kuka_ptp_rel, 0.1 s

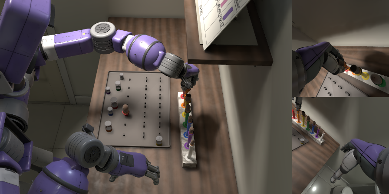R joints 129 83 -71 129 -97 87 -134, 430 -300 262, 0 0 -100, 100 -1 0, 96, tips 15 -12 123, 21 106 124, 4 106 125, -13 107 122. L joints 122 12 -89 60 52 -92 82, 688 102 157, -1 8 -100, -80 -60 -5, 16, tips 15 -28 124, 24 -59 125, 7 -59 126, -11 -43 56. Torso joints 397. Base. Camera 422 -679 1055, 8 64 -77, 99 -14 -1

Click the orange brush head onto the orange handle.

L: PTP_REL {A1 -0.25, A2 0.07, A3 -0.06, A4 0.09, A5 -0.16, A6 0.16, A7 0.15}
L: GRIP(1.7)
